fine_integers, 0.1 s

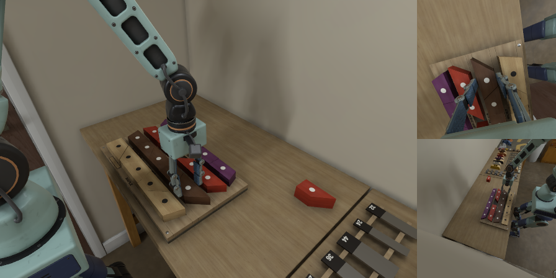R 374 -27 71, 1 1 -100, -100 0 -1, 54. Base. Camera 137 -432 537, 50 65 -57, 78 -62 -3
37446,-2733,7071,-22168,22103,55,5397,0,0,0

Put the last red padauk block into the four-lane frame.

38744,-3759,8571,-22168,22103,55,6098,-15,-3,2
